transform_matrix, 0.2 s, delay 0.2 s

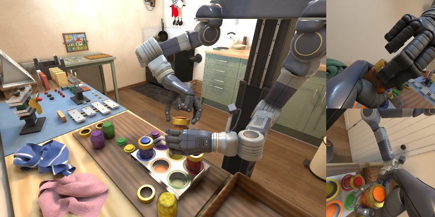R 435 27 236, 31 30 -90, -69 72 1, 66, tips 15 6 124, 24 87 126, 6 87 125, -10 40 66, -21 39 59. L 452 8 175, 6 -92 -38, -95 7 -31, 17, tips 15 -28 122, 22 -64 124, 4 -57 122, -13 -60 120, -28 -63 109. Base. Camera 757 375 524, -52 -72 -47, -81 59 0
right matrix: -0.650 -0.695 0.308 0.435 -0.625 0.719 0.304 0.027 -0.432 0.005 -0.902 0.236; gripper: 0.066; thumb: 0.015 0.006 0.124; index: 0.024 0.087 0.126; middle: 0.006 0.087 0.125; ring: -0.010 0.040 0.066; little: -0.021 0.039 0.059
left matrix: -0.312 -0.949 0.055 0.452 -0.379 0.071 -0.922 0.008 0.871 -0.308 -0.382 0.175; gripper: 0.017; thumb: 0.015 -0.028 0.122; index: 0.022 -0.064 0.124; middle: 0.004 -0.057 0.122; ring: -0.013 -0.060 0.120; little: -0.028 -0.063 0.109
base: 0.000 0.000 0.000

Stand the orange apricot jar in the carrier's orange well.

right matrix: 0.089 -0.949 0.303 0.433 -0.956 0.004 0.292 0.028 -0.279 -0.316 -0.907 0.236; gripper: 0.065; middle: 0.006 0.088 0.125; little: -0.021 0.040 0.059
left matrix: -0.312 -0.948 0.055 0.452 -0.382 0.072 -0.921 0.009 0.870 -0.308 -0.385 0.176; gripper: 0.002; thumb: 0.018 -0.054 0.114; index: 0.021 -0.053 0.121; ring: -0.012 -0.056 0.119
